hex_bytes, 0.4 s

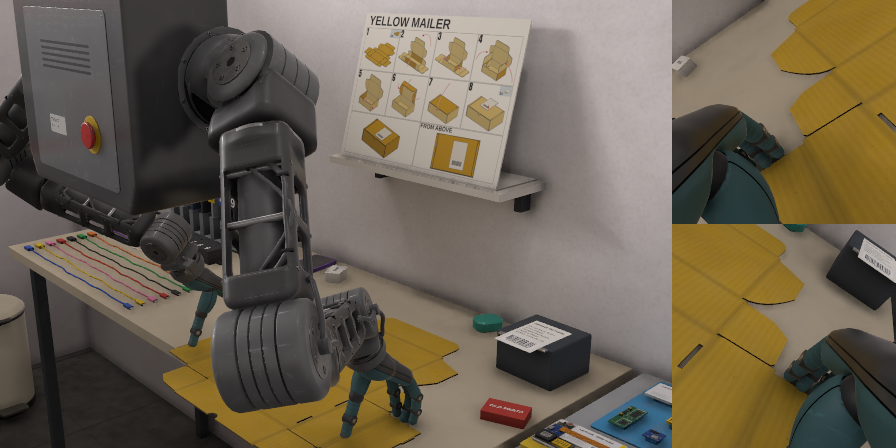R 50 658 1150, -13 99 -1, 74 11 66, 96, tips 15 -10 124, 21 105 125, 4 103 126, -12 105 122. L -229 658 1475, -4 99 -12, -75 -11 -65, 96, tips 15 11 123, 21 -104 124, 4 -103 125, -13 -105 122. Base. Camera 1440, 0 29 96, 100 1 0

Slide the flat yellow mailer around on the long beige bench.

81683572480F80381C4998028EC80C80472580E80A7667F48017328018537346F382380B8254A280172D80F7FF8DA8117F58A17F78018CE801800800800
